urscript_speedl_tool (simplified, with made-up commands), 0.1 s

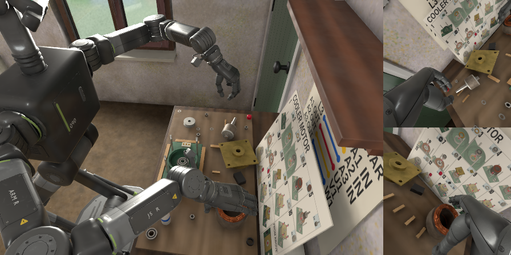R 88 678 350, 9 100 1, 99 -9 12, 96, tips 15 -19 119, 21 113 121, 4 114 121, -12 114 117, -28 108 100. L 115 580 760, 0 100 0, -91 0 42, 16, tips 15 -31 124, 24 -62 125, 6 -62 125, -10 -40 66, -21 -39 60. Base. Camera 744, -2 70 71, 100 3 0

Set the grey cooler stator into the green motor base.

right: speedl(in_tool([0.001, -0.007, 0.052, 0.00, 0.00, 0.00]), a=5)
right: rq_move(0)
right: set_thumb([0.000, 0.000, 0.000])
right: set_index([0.000, 0.000, 0.000])
right: set_middle([0.000, 0.000, 0.000])
right: set_ring([0.000, 0.000, 0.000])
right: set_little([0.000, 0.000, 0.000])
left: speedl(in_tool([0.000, 0.000, 0.000, 0.00, 0.00, 0.00]), a=5)
left: rq_move(213)
left: set_thumb([0.000, 0.000, 0.000])
left: set_index([0.000, 0.000, 0.000])
left: set_middle([0.000, 0.000, 0.000])
left: set_ring([0.000, 0.000, 0.000])
left: set_little([0.000, 0.000, 0.000])
set_base([0.000, 0.000, 0.00])
